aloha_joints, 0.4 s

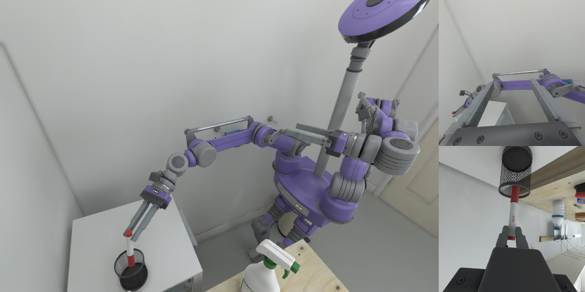R joints -11 53 77 55 29 116, 821 93 196, 73 56 -38, -61 79 0, 15. L joints 34 -21 74 87 100 72, 326 118 450, 40 -91 -11, -91 -38 -16, 80. Torso joints 277. Camera 789 479 733, -41 -72 -56, -89 45 7
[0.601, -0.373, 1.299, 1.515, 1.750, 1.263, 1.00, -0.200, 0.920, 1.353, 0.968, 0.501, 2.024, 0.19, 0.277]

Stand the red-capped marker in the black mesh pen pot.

[0.601, -0.374, 1.299, 1.515, 1.751, 1.263, 1.00, -0.197, 0.921, 1.515, 0.965, 0.505, 2.025, 0.00, 0.277]
